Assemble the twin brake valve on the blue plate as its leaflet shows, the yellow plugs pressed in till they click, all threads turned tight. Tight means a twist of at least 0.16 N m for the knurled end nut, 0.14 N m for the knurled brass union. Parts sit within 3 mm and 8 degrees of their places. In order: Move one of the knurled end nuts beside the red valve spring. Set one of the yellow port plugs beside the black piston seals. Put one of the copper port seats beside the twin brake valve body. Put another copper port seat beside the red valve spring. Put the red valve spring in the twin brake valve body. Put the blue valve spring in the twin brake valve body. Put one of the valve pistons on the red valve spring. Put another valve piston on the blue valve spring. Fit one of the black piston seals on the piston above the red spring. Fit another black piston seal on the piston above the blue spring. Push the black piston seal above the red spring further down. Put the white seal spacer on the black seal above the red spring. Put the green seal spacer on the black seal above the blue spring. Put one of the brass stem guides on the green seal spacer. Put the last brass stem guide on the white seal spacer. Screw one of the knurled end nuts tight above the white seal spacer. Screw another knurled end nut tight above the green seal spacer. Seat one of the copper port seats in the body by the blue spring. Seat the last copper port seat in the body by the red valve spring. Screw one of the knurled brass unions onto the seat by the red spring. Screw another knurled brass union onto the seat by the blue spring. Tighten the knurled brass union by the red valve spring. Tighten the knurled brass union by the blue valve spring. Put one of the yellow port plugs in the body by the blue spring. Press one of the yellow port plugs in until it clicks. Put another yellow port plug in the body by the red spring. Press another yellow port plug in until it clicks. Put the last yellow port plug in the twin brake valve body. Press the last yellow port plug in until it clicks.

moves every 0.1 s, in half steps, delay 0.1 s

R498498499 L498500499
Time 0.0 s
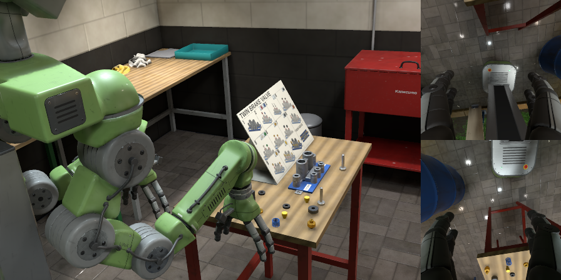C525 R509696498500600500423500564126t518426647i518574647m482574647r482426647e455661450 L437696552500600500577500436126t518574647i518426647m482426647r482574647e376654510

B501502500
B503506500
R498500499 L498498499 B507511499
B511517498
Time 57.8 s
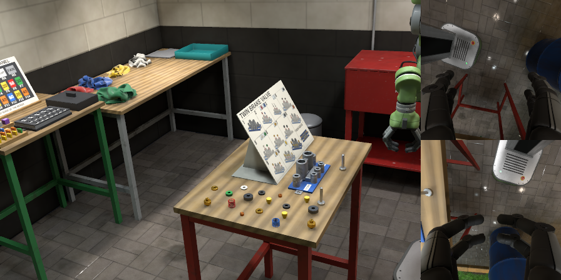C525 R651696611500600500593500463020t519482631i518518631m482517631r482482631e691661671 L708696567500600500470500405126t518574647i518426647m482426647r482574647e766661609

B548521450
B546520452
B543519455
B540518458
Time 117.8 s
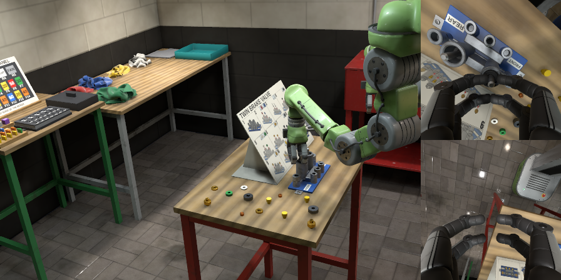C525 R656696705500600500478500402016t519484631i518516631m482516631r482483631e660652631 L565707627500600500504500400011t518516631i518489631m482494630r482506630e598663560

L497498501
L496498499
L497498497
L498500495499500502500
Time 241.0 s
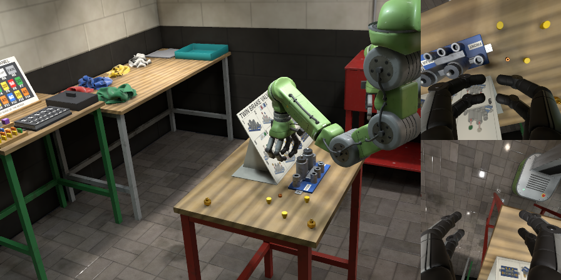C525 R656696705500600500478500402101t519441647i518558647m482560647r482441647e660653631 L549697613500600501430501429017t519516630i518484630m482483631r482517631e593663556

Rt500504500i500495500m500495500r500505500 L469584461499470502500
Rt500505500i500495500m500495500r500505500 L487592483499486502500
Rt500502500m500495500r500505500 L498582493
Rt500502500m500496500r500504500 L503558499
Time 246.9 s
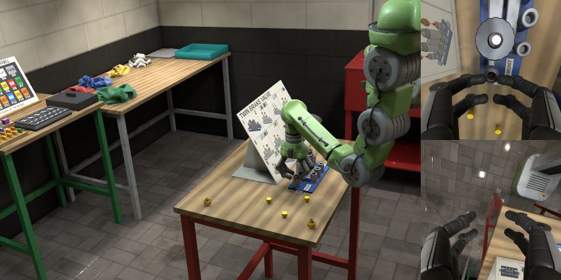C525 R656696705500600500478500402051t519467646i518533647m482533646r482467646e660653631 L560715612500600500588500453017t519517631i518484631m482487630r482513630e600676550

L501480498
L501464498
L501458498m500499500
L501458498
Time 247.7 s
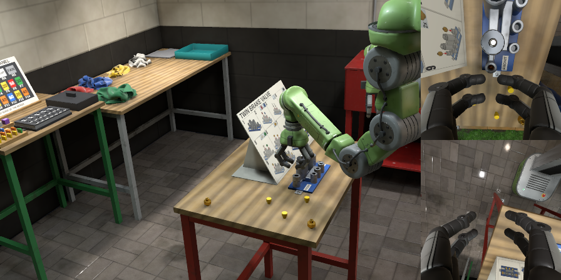C525 R656696705500600500478500402051t519467646i518533647m482533646r482467646e660653631 L560702611500600500588500453018t519517631i518484631m482483631r482516630e599668551

L500460500
L501474498
hold
L501496498
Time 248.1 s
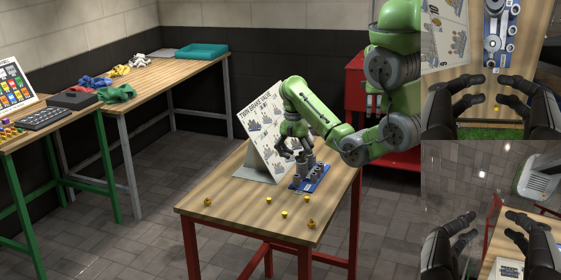C525 R656696705500600500478500402051t519467646i518533647m482533646r482467646e660653631 L560694612500600500588500453018t519517631i518484631m482483631r482516630e599660551

hold
hold
Lt500500501m500499501r500501501
Lt500507507i500492507m500492507r500508507
Lt500524515i500474516m500474516r500526516
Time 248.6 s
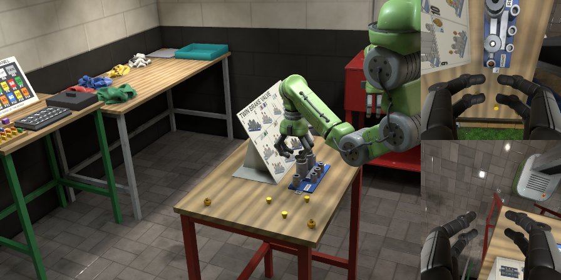C525 R656696705500600500478500402051t519467646i518533647m482533646r482467646e660653631 L560694612500600500588500453018t519517631i518483631m482483631r482517631e599659552

Lt500541516i500460516m500460516r500540516
Lt500542508i500457508m500457508r500543508
Lt500529501i500468500m500468500r500531500
Lt500517498i500482498m500482498r500518498
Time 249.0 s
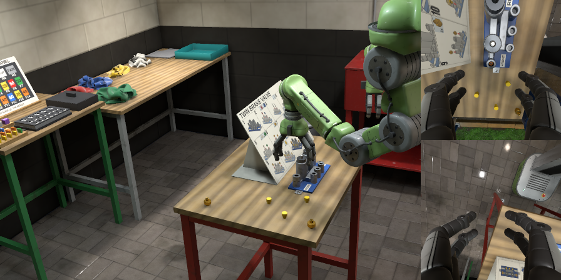C525 R656696705500600500478500402051t519467646i518533647m482533646r482467646e660653631 L560694612500600500588500453109t519563649i518438649m482438649r482562649e599659552

Li500492498
hold
L497500497500502500500t500493500i500503500m500503500r500496500
L479504493499512502500t500487500i500509500m500509500r500490500
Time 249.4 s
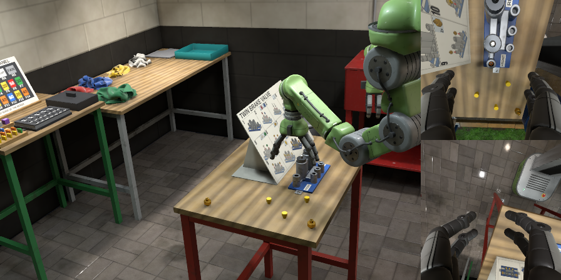C525 R656696705500600500478500402051t519467646i518533647m482533646r482467646e660653631 L560694612500600500588500453126t519574647i518427647m482426647r482574647e599659552

L462508487499520502500i500512500m500511500r500489500
L452510485500524500500t500492499i500511499m500510499r500490499
L450512484500528500500t500495499i500511499m500510499r500489499
L450512486500528500500t500495500i500511500m500511500r500489500
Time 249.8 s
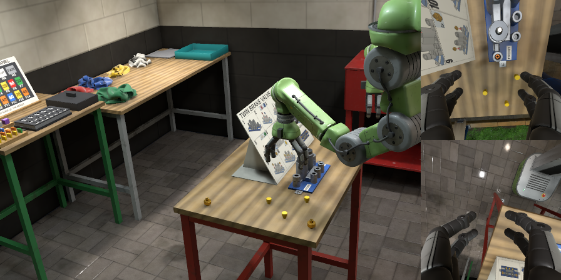C525 R656696705500600500478500402051t519467646i518533647m482533646r482467646e660653631 L552696610500600500580500440103t519559647i518441647m482439647r482560647e597660552

L450510486502528501500t500495500i500513500m500512500r500488500
L450510484502528501500t500494500i500513500m500512500r500487500
L450510484499528502500t500493500i500512500m500511500r500488500
L450512484499528502500t500492500i500512500m500512500r500488500
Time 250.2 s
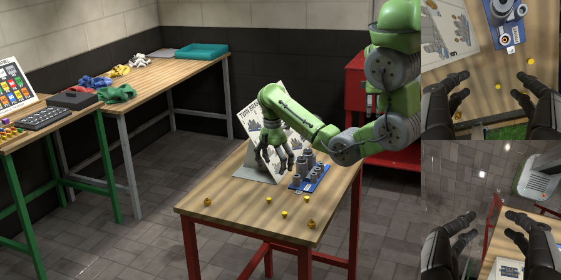C525 R656696705500600500478500402051t519467646i518533647m482533646r482467646e660653631 L540699607500600500566500425081t519552647i518456646m482454647r482545646e592660554

L450512486502528501500t500491500i500512500m500512500r500488500
L450510486502526501500t500491500i500512500m500512500r500488500
L450510484499526502500t500491500i500511500m500512500r500488500
L450510484499528502500t500489500i500505500m500506500r500495500
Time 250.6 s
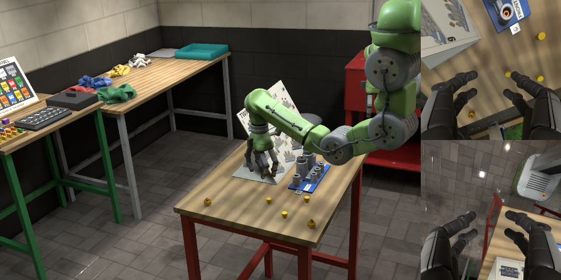C525 R656696705500600500478500402051t519467646i518533647m482533646r482467646e660653631 L529701605500600500549500413056t519541647i518470647m482468647r482530647e586659555

L450512484500528500500t500488500i500504500m500505500r500495500
L450510486502528501500t500488500m500504500
L450510486501528503500t500498499i500506499m500506499r500494499
L450510486499528502500t500496498i500511497m500512497r500490497
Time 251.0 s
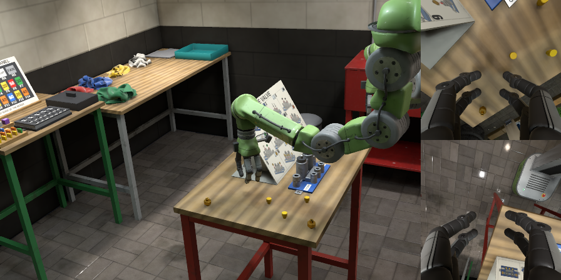C525 R656696705500600500478500402051t519467646i518533647m482533646r482467646e660653631 L518704602500600500529500404036t519527647i518475646m482475647r482524647e580657557

L450510486500528500500t500499500i500501500m500501500r500499500
L450512484502526501500t500495500i500502500m500503500r500498500
L450512484501526503500t500500501i500494501m500495501r500505501
L452510485499528502500t500499501i500496501r500504501
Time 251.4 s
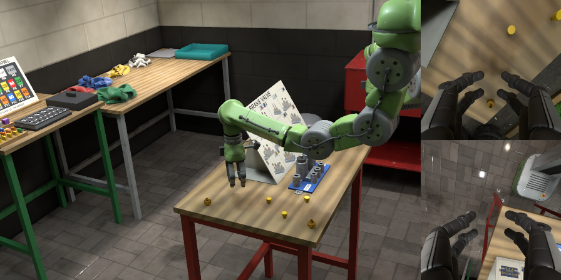C525 R656696705500600500478500402051t519467646i518533647m482533646r482467646e660653631 L507707599500600500509500400028t519524646i518480646m482480646r482520646e572654558

L450508486499528502500
L450510486502528501500t500499500
L450512486502528501500
L452514485499528502500
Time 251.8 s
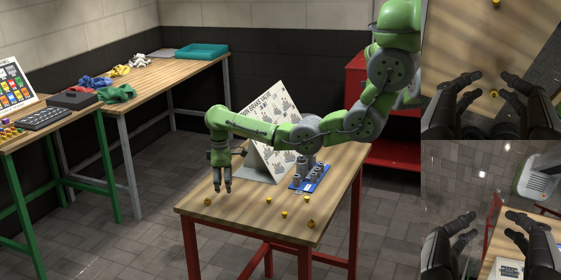C525 R656696705500600500478500402051t519467646i518533647m482533646r482467646e660653631 L496710597500600500488500401032t519524647i518477646m482477646r482523647e564651559

L454512486499524502500
L464512489501520503500
L477512494501514503500
L491508495500506500500
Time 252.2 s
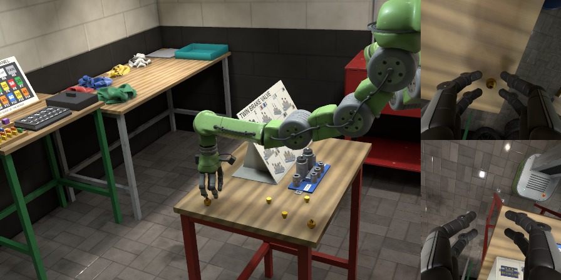C525 R656696705500600500478500402051t519467646i518533647m482533646r482467646e660653631 L486713595500600500471500404032t519524647i518477646m482477646r482523647e556646560

L499500497
hold
hold
Le500480500
hold
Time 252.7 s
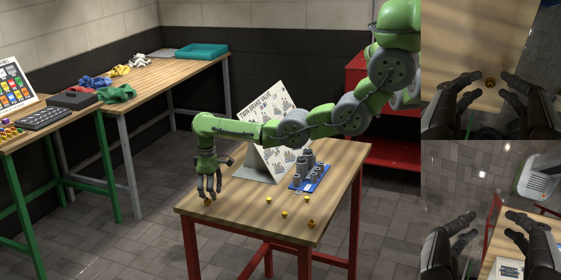C525 R656696705500600500478500402051t519467646i518533647m482533646r482467646e660653631 L486714595500600500470500405032t519524647i518477646m482477646r482523647e555645561

Le500484500
hold
hold
L503512499
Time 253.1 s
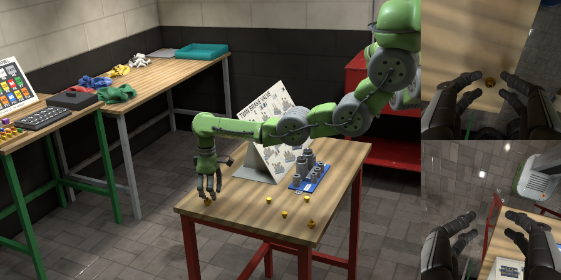C525 R656696705500600500478500402051t519467646i518533647m482533646r482467646e660653631 L486714595500600500470500405032t519524647i518477646m482477646r482523647e555643561

L504524499
L504532499
L501530498t500497500i500503500m500502500r500497500
L501524498t500492500i500505500m500508500r500495500
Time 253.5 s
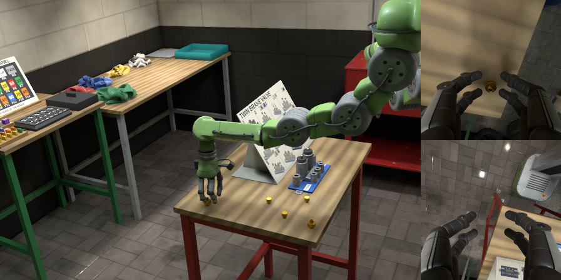C525 R656696705500600500478500402051t519467646i518533647m482533646r482467646e660653631 L486718595500600500470500405032t519524647i518477646m482477646r482523647e554644561

L501516496t500495500m500509500r500495500
Lt500495500i500505500m500504500r500495500
Lt500496500i500505500m500498500r500499500
Lt500499500i500501500m500502500r500498500
